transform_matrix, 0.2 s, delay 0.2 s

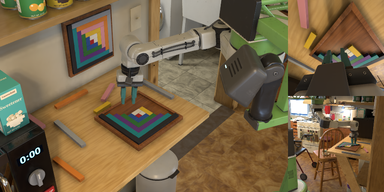R 557 -407 1058, 11 5 -99, -98 18 -9, 30. Base. Camera 878 679 1921, -27 -75 -60, -94 34 0
matrix: -0.177 -0.979 0.105 0.557 -0.981 0.183 0.055 -0.407 -0.073 -0.094 -0.993 1.058; gripper: 0.030
base: 0.000 0.000 0.000

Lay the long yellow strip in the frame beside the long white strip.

matrix: -0.630 -0.775 0.047 0.610 -0.775 0.631 0.019 -0.438 -0.045 -0.025 -0.999 1.057
